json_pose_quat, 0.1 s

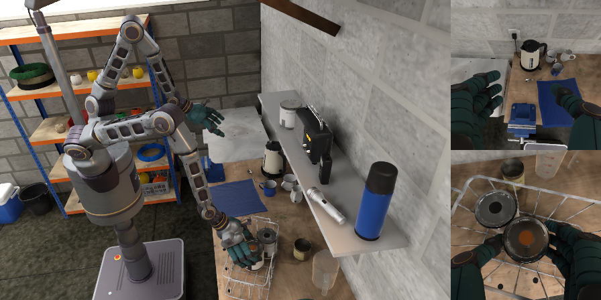R 765 -488 985, 55 -8 -83, -15 -99 0, 100, tips 0 -65 232, 37 56 234, 0 64 235, -37 55 234. L 695 251 1279, 72 4 -69, 4 -100 -1, 126, tips 0 78 232, 37 -75 234, 0 -76 234, -37 -76 234. Camera 623 -1464 2273, 5 82 -56, 99 -11 -7
{"right": {"position": [0.765, -0.488, 0.985], "rotation": [0.022, 0.955, -0.073, 0.288], "gripper": 0.100, "thumb": [0.000, -0.065, 0.232], "index": [0.037, 0.056, 0.234], "middle": [0.000, 0.064, 0.235], "ring": [-0.037, 0.055, 0.234]}, "left": {"position": [0.695, 0.251, 1.279], "rotation": [0.015, -0.920, -0.017, -0.392], "gripper": 0.126, "thumb": [0.000, 0.078, 0.232], "index": [0.037, -0.075, 0.234], "middle": [0.000, -0.076, 0.234], "ring": [-0.037, -0.076, 0.234]}}

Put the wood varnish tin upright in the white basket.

{"right": {"position": [0.765, -0.487, 0.984], "rotation": [0.019, 0.954, -0.075, 0.288], "gripper": 0.101, "thumb": [0.000, -0.066, 0.232], "index": [0.037, 0.057, 0.234], "middle": [0.000, 0.066, 0.235], "ring": [-0.037, 0.057, 0.234]}, "left": {"rotation": [0.014, -0.920, -0.017, -0.392], "thumb": [0.000, 0.079, 0.232], "index": [0.037, -0.076, 0.234], "middle": [0.000, -0.076, 0.235]}}
